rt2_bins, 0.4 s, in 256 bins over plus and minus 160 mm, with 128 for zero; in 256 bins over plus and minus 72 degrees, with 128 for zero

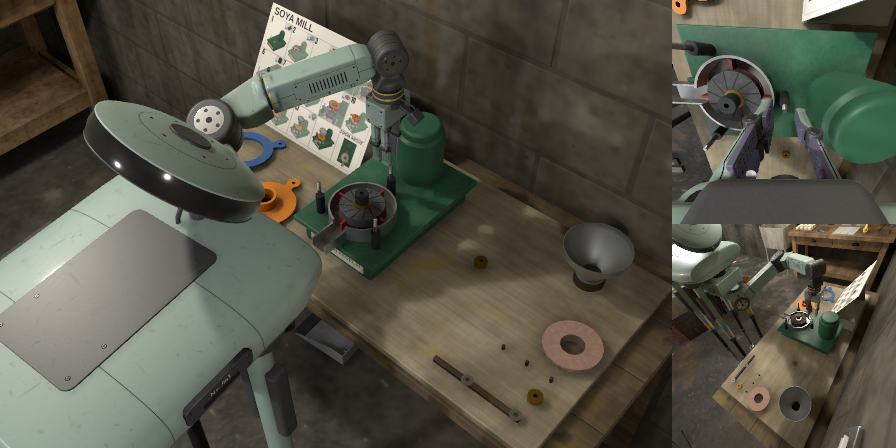R 716 61 215, 0 0 -100, 100 -8 0, 28. Base. Camera -303 -647 1285, 53 45 -72, 61 -79 -5

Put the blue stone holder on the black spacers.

0 119 184 124 129 129 167 154 128 128 128
